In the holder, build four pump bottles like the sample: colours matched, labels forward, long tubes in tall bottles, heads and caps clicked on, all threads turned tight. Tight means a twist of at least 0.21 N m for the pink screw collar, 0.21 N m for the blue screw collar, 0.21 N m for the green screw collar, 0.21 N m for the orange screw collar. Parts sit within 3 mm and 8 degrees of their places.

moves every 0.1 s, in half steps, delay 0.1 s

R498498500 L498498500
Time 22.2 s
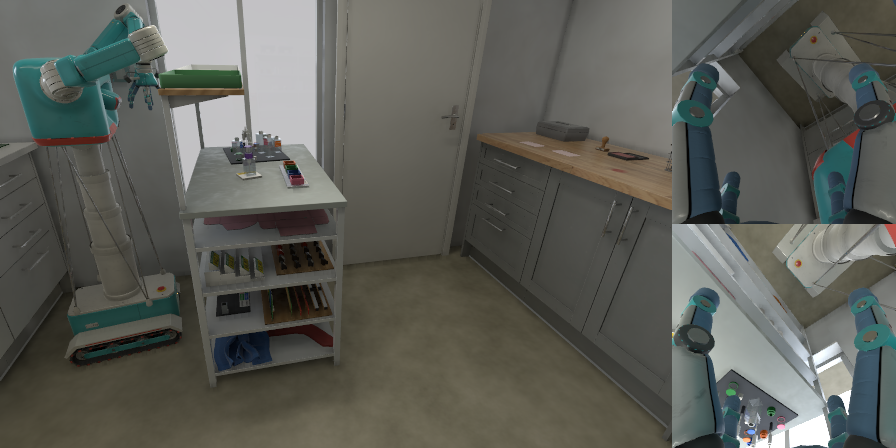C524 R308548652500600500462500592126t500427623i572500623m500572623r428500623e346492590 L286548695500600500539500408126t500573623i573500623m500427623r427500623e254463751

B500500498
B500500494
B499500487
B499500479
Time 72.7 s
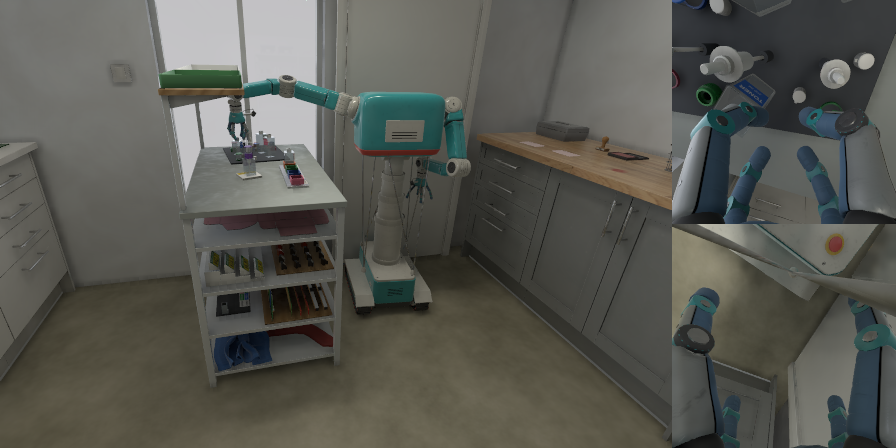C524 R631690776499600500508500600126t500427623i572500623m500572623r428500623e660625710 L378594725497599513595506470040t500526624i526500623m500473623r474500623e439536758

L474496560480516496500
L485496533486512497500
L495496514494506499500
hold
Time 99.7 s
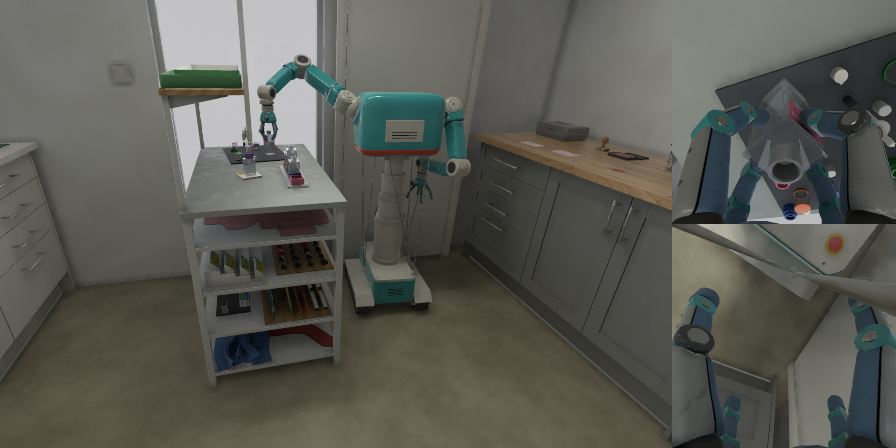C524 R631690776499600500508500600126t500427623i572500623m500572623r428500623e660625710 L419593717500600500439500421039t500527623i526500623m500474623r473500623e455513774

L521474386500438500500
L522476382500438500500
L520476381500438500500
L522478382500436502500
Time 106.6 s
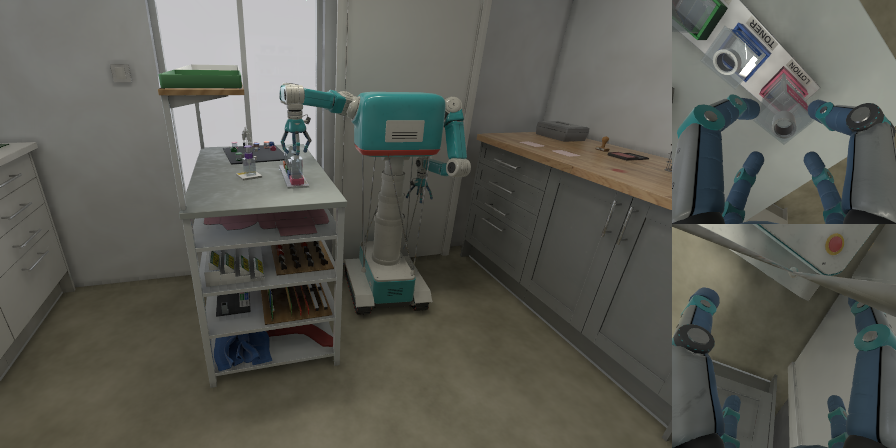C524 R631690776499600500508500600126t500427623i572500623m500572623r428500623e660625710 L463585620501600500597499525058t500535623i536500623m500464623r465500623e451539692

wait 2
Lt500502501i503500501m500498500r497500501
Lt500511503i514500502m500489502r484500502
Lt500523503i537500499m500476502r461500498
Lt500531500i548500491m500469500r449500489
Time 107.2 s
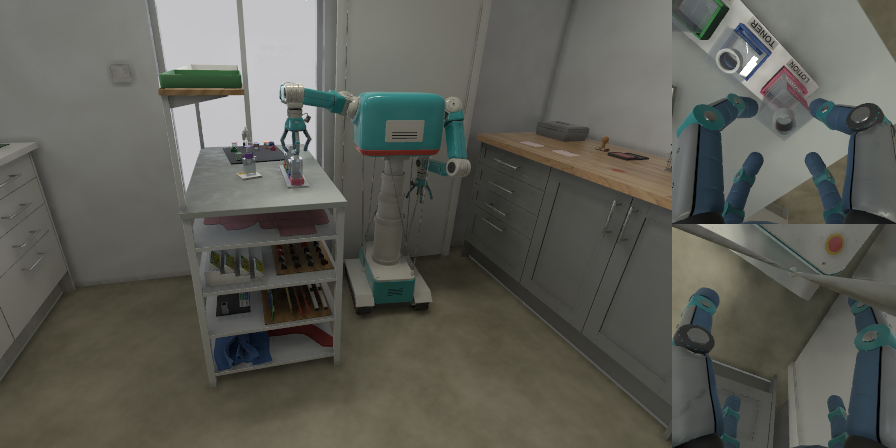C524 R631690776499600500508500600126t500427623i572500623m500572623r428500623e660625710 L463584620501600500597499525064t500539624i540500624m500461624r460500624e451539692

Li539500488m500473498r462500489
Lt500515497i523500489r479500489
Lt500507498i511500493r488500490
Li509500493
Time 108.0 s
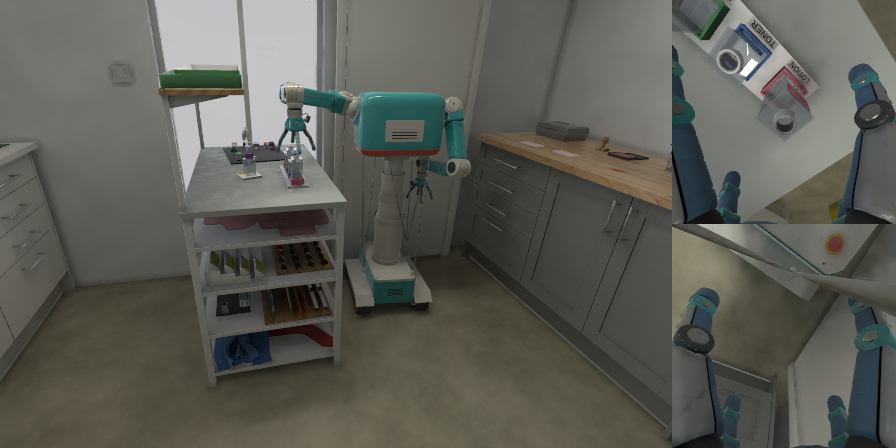C524 R631690776499600500508500600126t500427623i572500623m500572623r428500623e660625710 L462584621501600500597499525126t500570624i595500609m500429624r406500611e451539693

L448498575500510500500t500492499m500509499
L441498589502512500500t500494500m500510499
L437496594502514500500t500494500m500511499
L437496594500514500500t500495500m500512500
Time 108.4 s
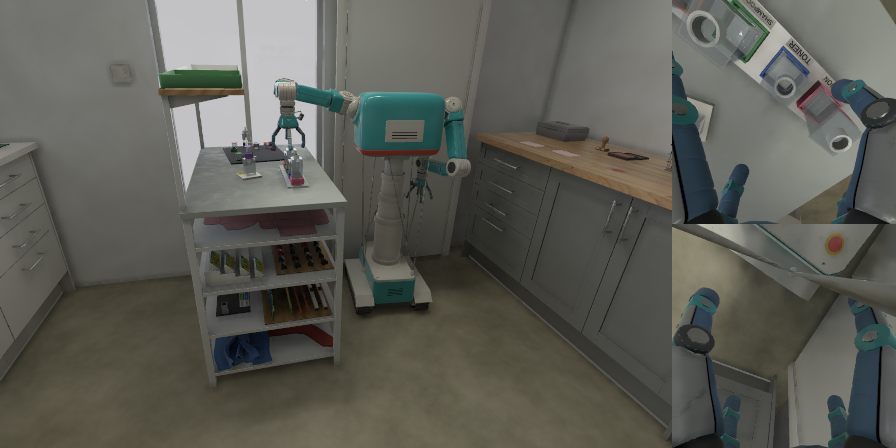C524 R631690776499600500508500600126t500427623i572500623m500572623r428500623e660625710 L452584636501600500598499518100t500557623i597500608m500443623r407500612e443534708

L436498596500514500500t500494500m500512500
L438498597500514502500t500493500m500513500
L439498595498514502500t500492500m500512500
L437500594496514502500t500492500m500512500
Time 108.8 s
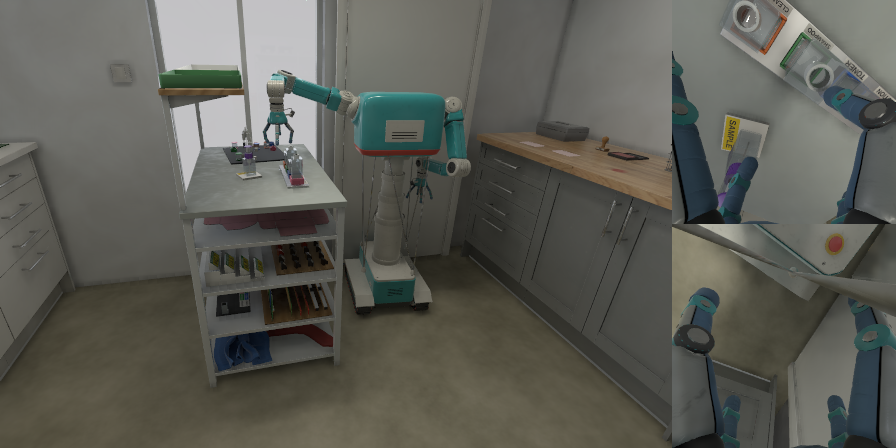C524 R631690776499600500508500600126t500427623i572500623m500572623r428500623e660625710 L439584657500600500600500508079t500549623i597500608m500457623r407500612e439527729

L437500594496514502500t500493500m500512500
L439500595494514501500t500489500m500512500
L439500595492514501500t500488500m500512500
L438500597490514501500t500488500m500510500
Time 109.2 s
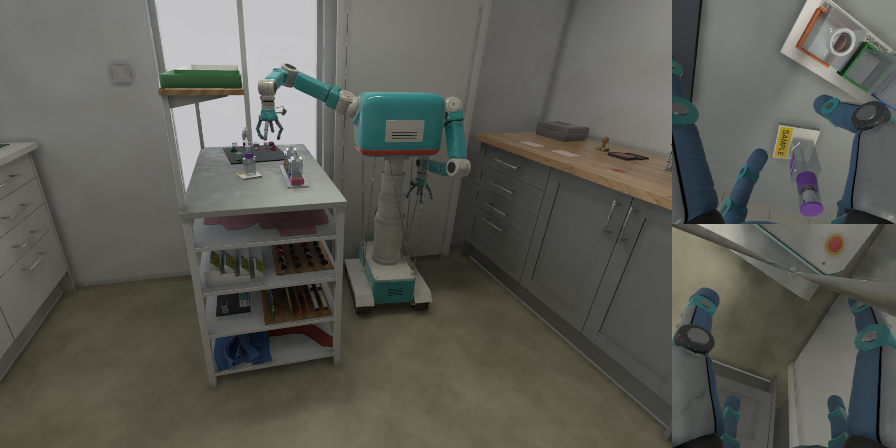C524 R631690776499600500508500600126t500427623i572500623m500572623r428500623e660625710 L425584677499600496600501497055t500539623i597500608m500471623r407500612e442521750

L438502597490514501500t500488500m500505500
L439502595490514503500t500488500m500504500
L439502595488514503500t500498499m500505498
L439504595486516501500t500496498i498500502m500511496r498500498
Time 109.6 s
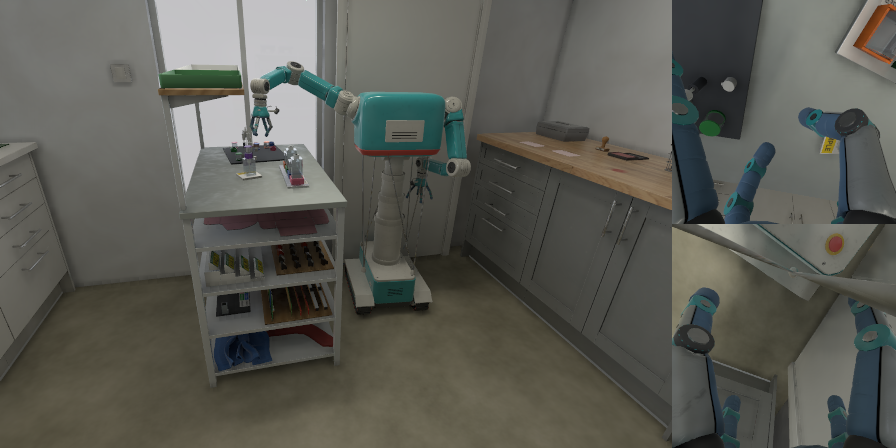C524 R631690776499600500508500600126t500427623i572500623m500572623r428500623e660625710 L411585698497599488599502486031t500524623i597500608m500480623r407500612e447520767

L439504593486516501500t500499500i499500500m500501500r496500497
L446504581488514501500t500494499i499500501m500505498r497500498
L460504560490510501500t500491497i497500502m500508496r500500499
L474502538494506501500t500501500i502500498m500497501r497500497
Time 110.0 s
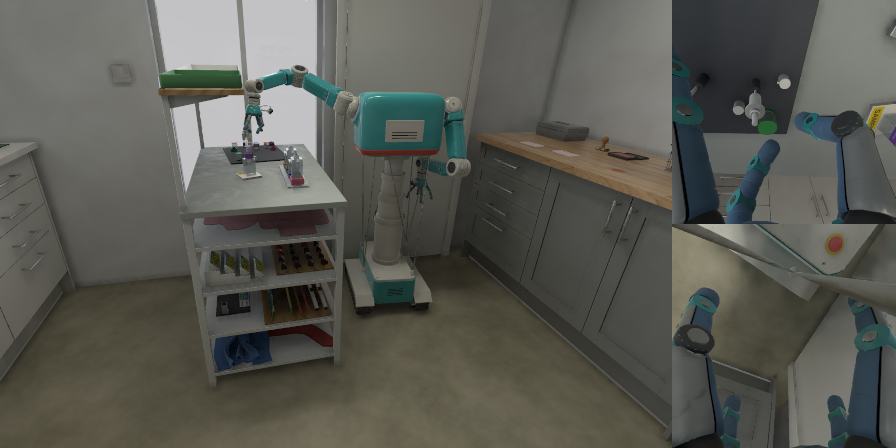C524 R631690776499600500508500600126t500427623i572500623m500572623r428500623e660625710 L399586718494597478597500475021t500520622i594500610m500486622r407500611e452525780

Lt500502502m500493503
hold
Lt500500501
hold
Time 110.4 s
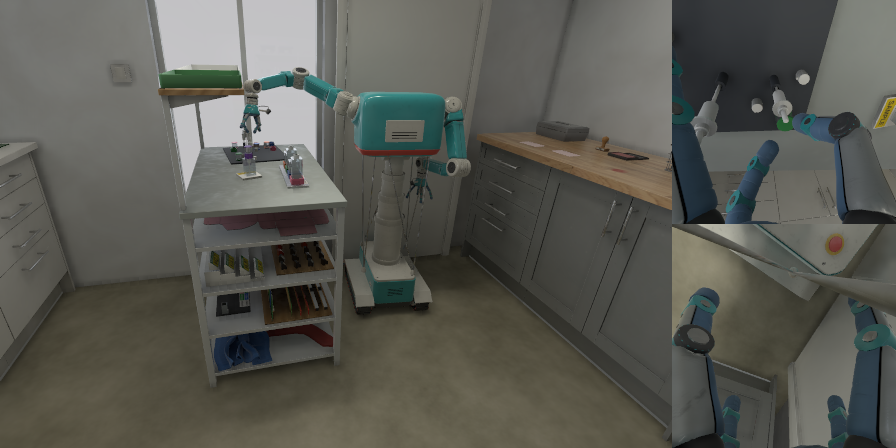C524 R631690776499600500508500600126t500427623i572500623m500572623r428500623e660625710 L395587722493597476596500473023t500519623i596500609m500483622r404500609e453527783

L500498500
L500500500
L500516496
L499532490
L497540488
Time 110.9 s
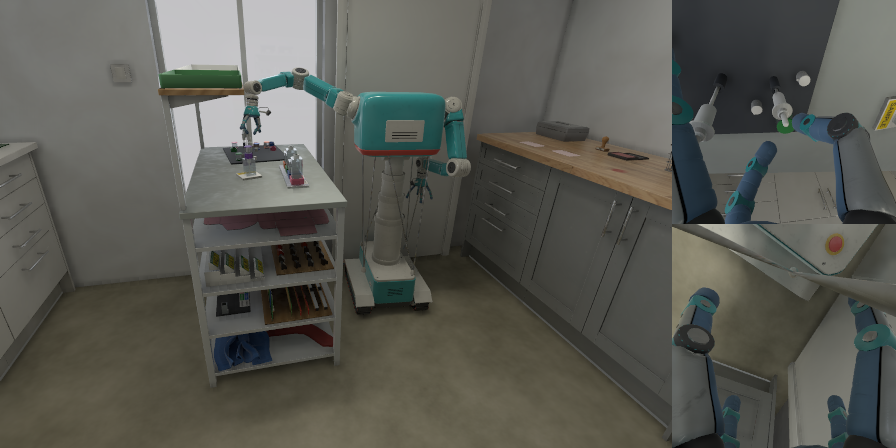C524 R631690776499600500508500600126t500427623i572500623m500572623r428500623e660625710 L395589722493597476596500473024t500519623i596500609m500482623r404500608e453528783

L497538490
L501522492
L500506496
hold
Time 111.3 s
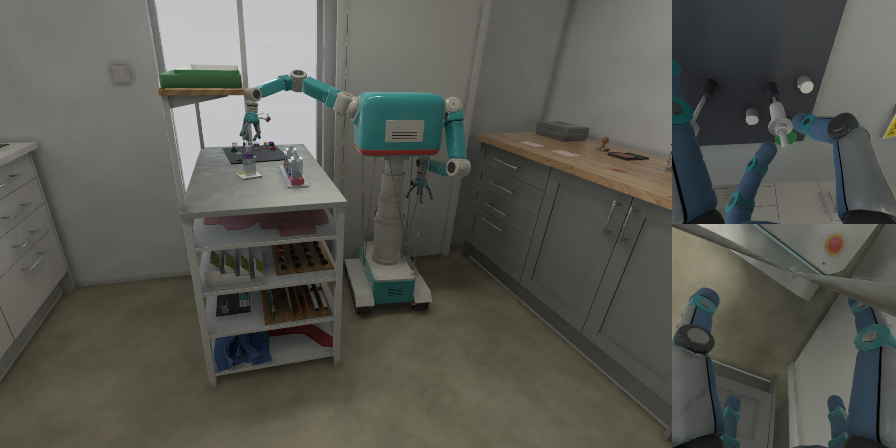C524 R631690776499600500508500600126t500427623i572500623m500572623r428500623e660625710 L395596720493597476596500473024t500519623i596500609m500482623r404500608e451530781

hold
Lt500496500m500504500
Lt500495500m500505500
Lm500505500
Lt500495500m500505500
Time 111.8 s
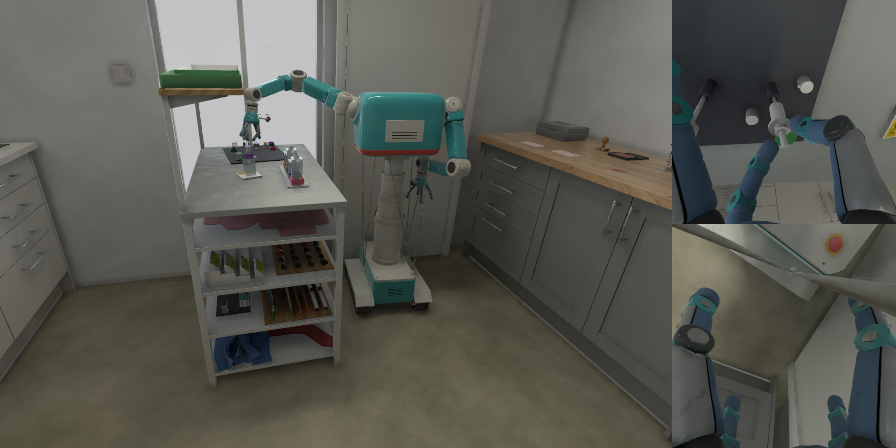C524 R631690776499600500508500600126t500427623i572500623m500572623r428500623e660625710 L395596720493597476596500473017t500515623i596500609m500485623r404500608e451530781

Lt500495500m500505500
Lt500495500m500505500
Lt500498499m500505498r501500501
Lt500494497i496500504m500510495r504500503
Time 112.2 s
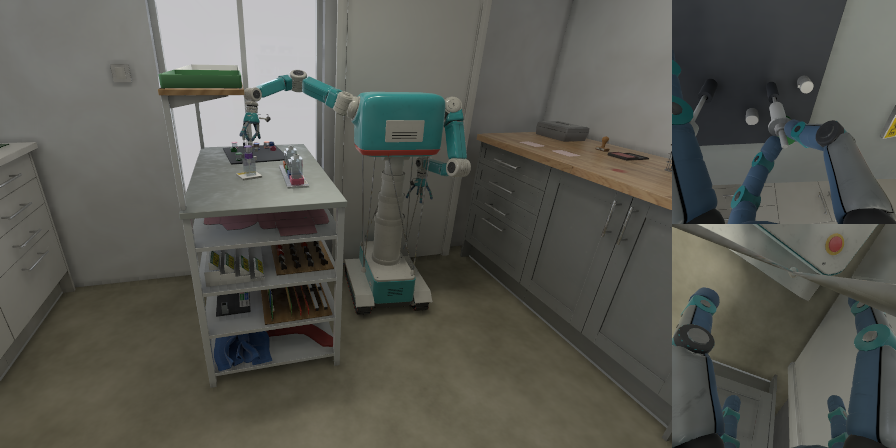C524 R631690776499600500508500600126t500427623i572500623m500572623r428500623e660625710 L395596720493597476596500473006t500510623i596500609m500490623r404500608e451530781

Lt500499500i501500500m500501500r499500500
Lt500499499m500502499r499500500
Lt500495497i499500501m500507496r502500502
Lt500494497i495500504m500509495r505500504
